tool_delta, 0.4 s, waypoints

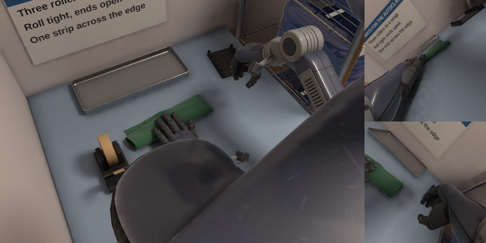R 144 703 704, -5 100 7, -61 -9 79, 24, tips 15 27 124, 24 66 125, 6 66 125, -10 40 66, -22 39 59. L -26 832 565, -19 90 40, 39 45 -80, 29, tips 55 -104 74, 26 -143 98, 4 -153 101, -18 -145 97, -40 -123 85. Base. Camera 1643, -3 78 62, 100 3 0

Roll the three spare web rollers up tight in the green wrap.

R500500500500500500501t500500499i500500500m500500500r500500500l501500500 L500546480499500500499t500500500i501500498m500501501r500500500l500501501 B500500500
